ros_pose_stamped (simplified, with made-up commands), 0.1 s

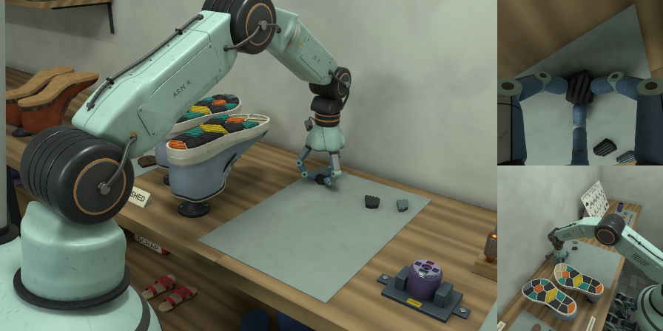R 598 45 5, -1 0 -100, 60 -80 -1, 31, tips 0 -25 132, 20 11 133, -20 11 133. Base. Camera -301 -620 542, 63 66 -41, 72 -70 0
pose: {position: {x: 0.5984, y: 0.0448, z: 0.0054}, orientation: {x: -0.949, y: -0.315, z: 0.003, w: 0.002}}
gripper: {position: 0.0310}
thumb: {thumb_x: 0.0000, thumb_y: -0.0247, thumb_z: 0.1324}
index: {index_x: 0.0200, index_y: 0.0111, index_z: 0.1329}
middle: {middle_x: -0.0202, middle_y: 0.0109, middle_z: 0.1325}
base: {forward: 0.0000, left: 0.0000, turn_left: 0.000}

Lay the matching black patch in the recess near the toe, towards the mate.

pose: {position: {x: 0.5984, y: 0.0448, z: 0.0114}, orientation: {x: -0.943, y: -0.332, z: 0.003, w: 0.002}}
gripper: {position: 0.0154}
thumb: {thumb_x: 0.0000, thumb_y: -0.0209, thumb_z: 0.1302}
index: {index_x: 0.0151, index_y: 0.0083, index_z: 0.1292}
middle: {middle_x: -0.0155, middle_y: 0.0084, middle_z: 0.1291}
base: {forward: 0.0001, left: 0.0001, turn_left: 0.000}
